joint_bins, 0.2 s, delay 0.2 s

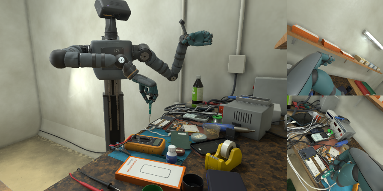R joints 85 14 -93 103 71 -46 24, 356 152 130, -1 11 -99, 31 94 10, 1, tips 15 38 124, 25 56 126, 6 53 125, -11 43 56, -22 42 51. L joints -27 48 87 131 88 -64 70, 322 387 411, 79 -56 -24, -61 -76 -23, 96, tips 15 12 123, 21 -106 124, 4 -106 125, -13 -107 122, -28 -104 102. Torso joints 688. Camera 1174 -46 342, -96 20 -22, 20 98 -1

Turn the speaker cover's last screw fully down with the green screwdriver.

112 110 152 84 174 85 29 0 128 128 128 128 128 128 128 128 128 128 128 128 128 128 128 128 129 128 128 128 128 128 255 128 128 128 128 128 128 128 128 128 128 128 128 128 128 128 127
